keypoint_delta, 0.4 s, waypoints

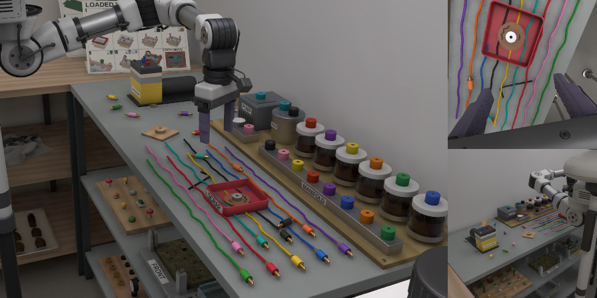R 7 511 1219, 2 100 -1, -58 0 -82, 80. Base. Camera 680, 2 41 91, 100 -5 0

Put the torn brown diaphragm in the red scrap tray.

R500498499496501502496499502 B500500500
